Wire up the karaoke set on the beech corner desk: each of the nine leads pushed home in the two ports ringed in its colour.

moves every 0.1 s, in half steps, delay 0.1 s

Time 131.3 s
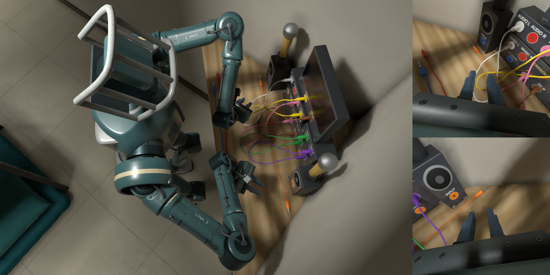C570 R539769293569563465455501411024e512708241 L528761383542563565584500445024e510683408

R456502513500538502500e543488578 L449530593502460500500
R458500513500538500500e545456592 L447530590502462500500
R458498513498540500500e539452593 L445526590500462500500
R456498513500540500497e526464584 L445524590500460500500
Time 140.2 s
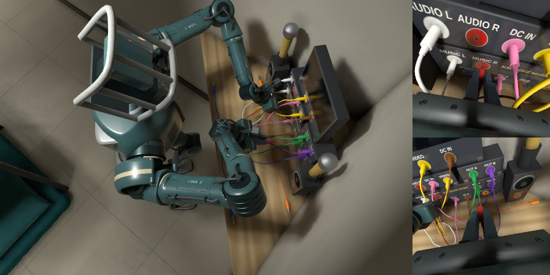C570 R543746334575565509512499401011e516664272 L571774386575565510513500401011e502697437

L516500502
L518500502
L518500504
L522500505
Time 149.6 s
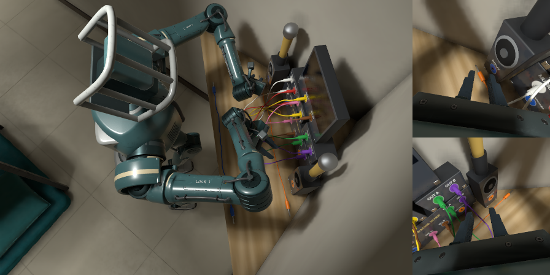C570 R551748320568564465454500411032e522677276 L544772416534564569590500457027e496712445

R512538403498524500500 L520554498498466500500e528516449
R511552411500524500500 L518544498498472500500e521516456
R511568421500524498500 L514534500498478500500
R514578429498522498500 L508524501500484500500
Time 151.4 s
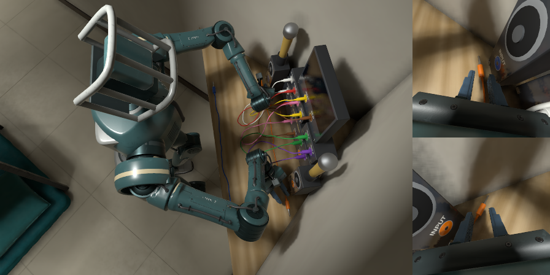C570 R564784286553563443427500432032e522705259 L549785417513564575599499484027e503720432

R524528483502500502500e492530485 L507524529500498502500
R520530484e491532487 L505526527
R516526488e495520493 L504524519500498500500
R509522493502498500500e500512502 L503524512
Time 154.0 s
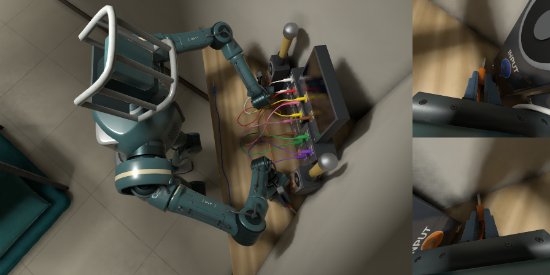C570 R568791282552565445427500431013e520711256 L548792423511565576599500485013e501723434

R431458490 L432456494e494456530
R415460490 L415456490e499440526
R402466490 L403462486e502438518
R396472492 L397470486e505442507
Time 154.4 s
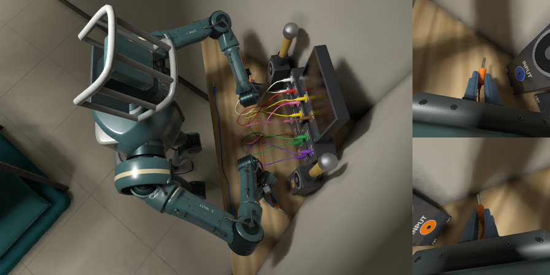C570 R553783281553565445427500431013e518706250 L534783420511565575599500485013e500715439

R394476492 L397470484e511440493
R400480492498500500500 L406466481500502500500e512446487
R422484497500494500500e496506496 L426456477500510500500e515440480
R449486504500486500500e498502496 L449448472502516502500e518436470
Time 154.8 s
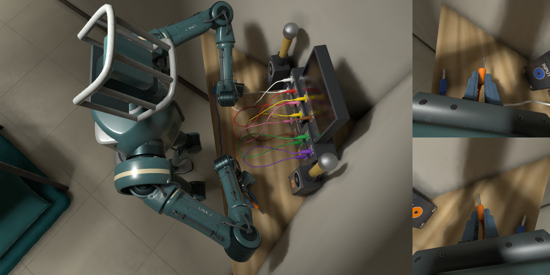C570 R532779280553564445428500431012e516706246 L514777416513565575599499484013e501703439

R482490512500478502500 L478442463502524502500e517432460
R510496517500472502500 L504442452500530502500e516428450
R530502522500468502500 L523452442500534500500e516438448
R541502525500464500500 L534462436500536500500e514458447
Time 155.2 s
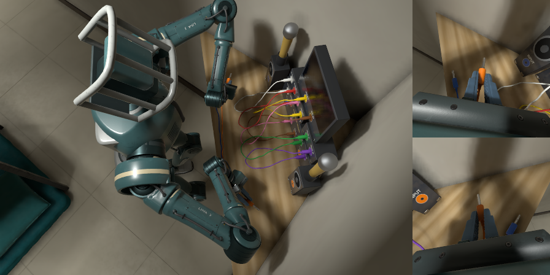C570 R530777283561565454440500420012e516705246 L511765408526565572594500466013e505689431

R545504527500462500500e490488485 L538474430500538500500
R545502527500462500500e482496468 L541476428500538500500
R543502527502462500500e474504463 L539478426500538500500
R543502529502462500500e474500461 L541476424500538500500
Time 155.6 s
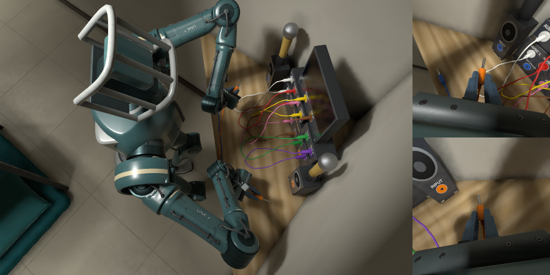C570 R539778288571565472464499407012e514702243 L519759393544565562581501442013e507682421

R545502529500462500500e476502467 L539476424500538500500
R545508527500462502500e475504469 L539478426500538500500
R545512526500462500500e474512469 L539480426498538500500
R545516526502466500500e477512471 L537480424498538500500
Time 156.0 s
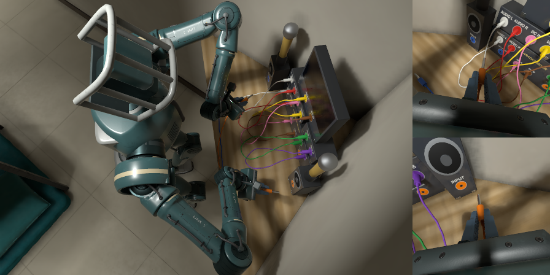C570 R549779294575565492490499400012e509703236 L527755377559565548563501422013e508678413

R542518521502472500500e482518482 L537478424500538500500
R534518516502478500500e486520486 L537478424500538500500
R523516511500484500500e489518491 L537478424498538500500e499496490
R513510508e493514495 L535478426498536500500e499500490
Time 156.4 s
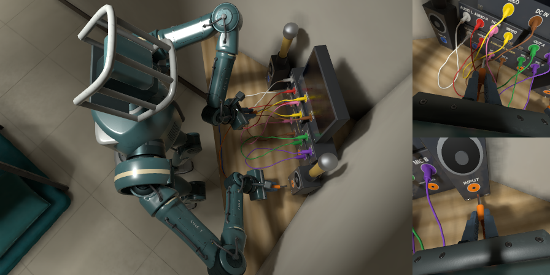C570 R557782298575565507510499400012e505706232 L535750361570565530539501408013e508674407

R506504503500498500500 L530482433500532500500e501496492
L525486445500528500500e499494492
L519490460498520500500
L513494473498514500500
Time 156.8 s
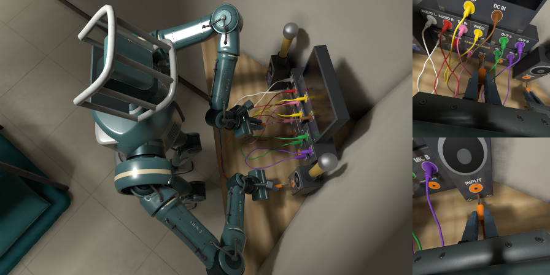C570 R558783298575565508512499401012e504708231 L541746348575565514518501402013e508674405

L506498487
hold
hold
hold
hold
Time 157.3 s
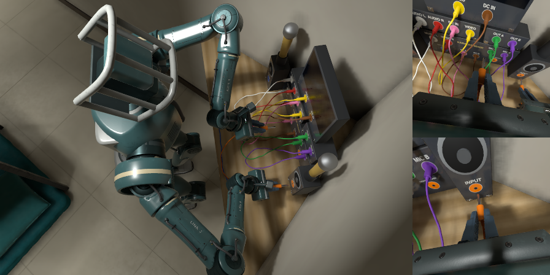C570 R558783298575565508512499401012e504708231 L542746346575565511514500401013e508673405

L500500500
R502498500
R504498502
R508498503
R508498503
R508496503
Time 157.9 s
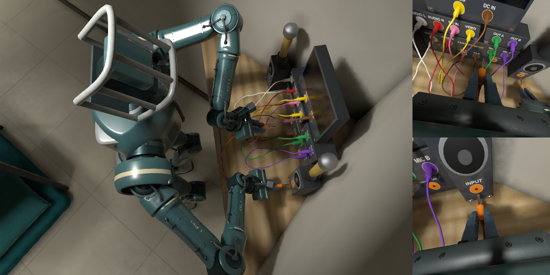C570 R559783299575565508512499401012e505708232 L542746346575565511514500401013e508673405

R507496505
R510498503
R510500503
R510500501
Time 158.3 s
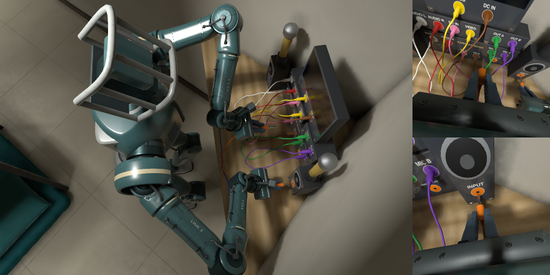C570 R560782299575565508512499401012e506707232 L542746346575565511514500401013e508673405

R512498501
R512498501
R512500501
R512500501
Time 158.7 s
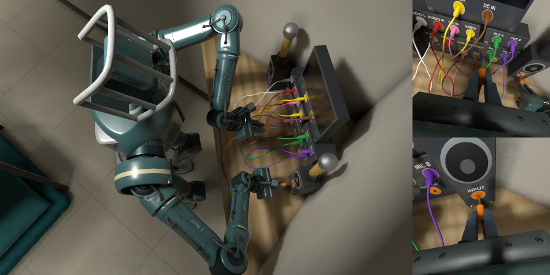C570 R563782300575565508512499401012e506707233 L542746346575565511514500401013e508673405

R512500501
R512500501
R512500501
R514500502
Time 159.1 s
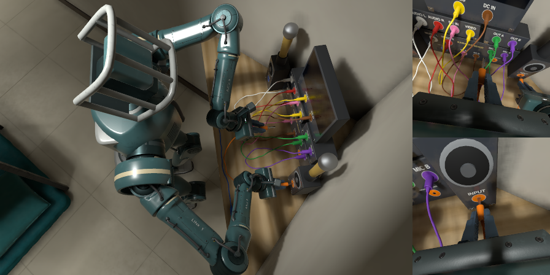C570 R565782300575565508512499401012e507707234 L542746346575565511514500401013e508673405

R518500502
R518500502
R516498502
R520498502
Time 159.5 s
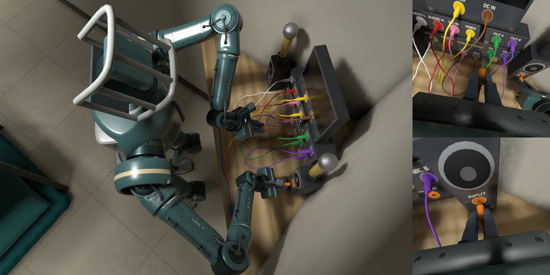C570 R566782300575566508512499401012e508707235 L542746346575565511514500401013e508673405

R524498503
R526498501
R530498502
R528498501
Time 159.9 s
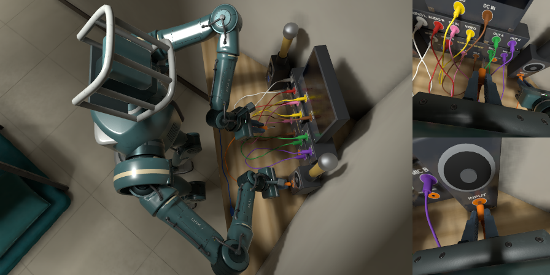C570 R567782300574566508512499401013e508707235 L542746346575565511514500401013e508673405

R526496499
R522496499
R522496499500500496500
hold
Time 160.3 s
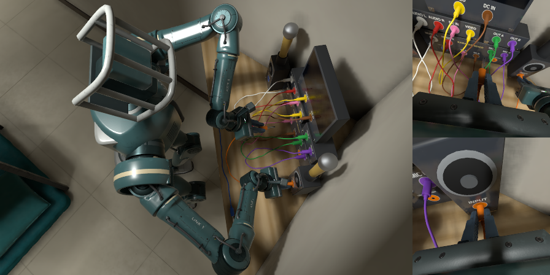C570 R569782300574567509512499401013e508706236 L542746346575565511514500401013e508673405

hold
R512498499
R504498498500500496511
R502498500
R500500500
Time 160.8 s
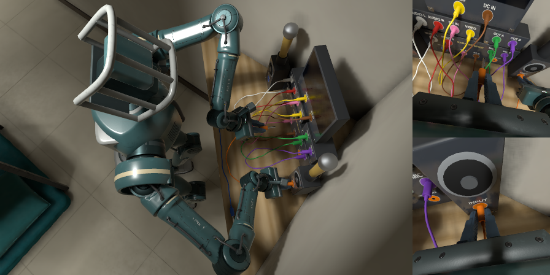C570 R570782300575566509513499401020e508706235 L542746346575565511514500401013e508673405

hold
R496500500 L502500498
R488494499 L511502493
R476488495500502500500 L520506486
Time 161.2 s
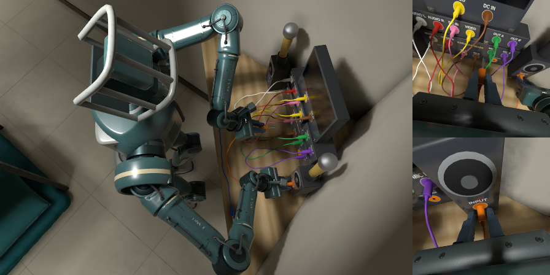C570 R569782300575566509512499401024e508707235 L543746346575565511514500401013e508673405

R459476491500506498500 L539510476
R443466485500508498500 L556516466
R435460470500514498500 L571526458
R437458456500520498500e468484468 L576538455500502498500
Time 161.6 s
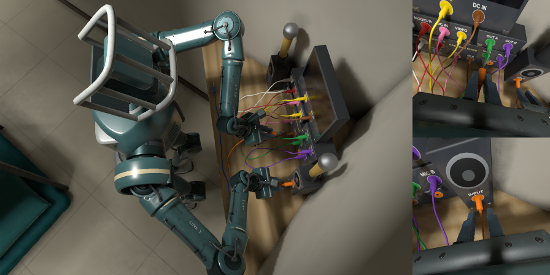C570 R560776298576565506508500400024e505706231 L552748340575565511514500401013e509676401

R452464446500524496500e466488468 L569554462
R469472440498524496500 L558566473
R485482444498520498500 L540582485498502500500
R495488455500516498500 L527590491
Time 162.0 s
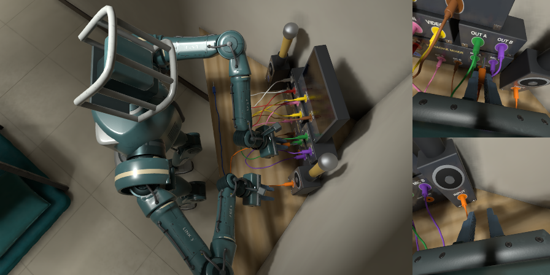C570 R550769287577563493492499400024e497704224 L566760333576564511514501401013e511687393

R501496474 L516592498e507582493
R501500488 L510588499e502592502
L508578501e498584502
R500500500 L506564501e494562497
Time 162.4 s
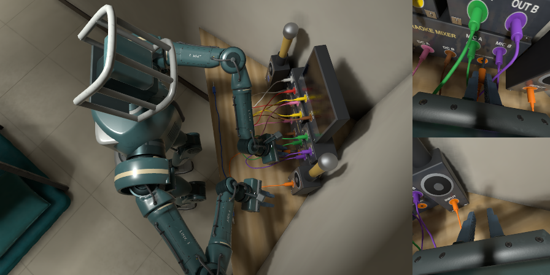C570 R550769282577562490487500401024e493703221 L569779333576565510513500401013e512703390

L504542500e494540499
L500528500e496528500
L500516500
hold
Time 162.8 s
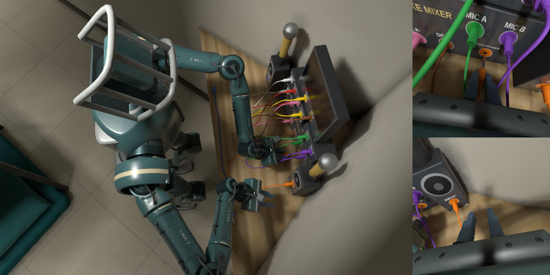C570 R550769282577562490487500401024e493703221 L569788333576564510513500401013e511713390

hold
hold
hold
L504498500
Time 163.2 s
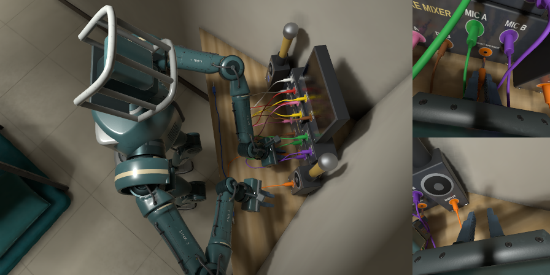C570 R550768282577562490487500401024e493703221 L570788333576564510513500401013e511714390

L508496501
L510496501
L510496501
L510498501
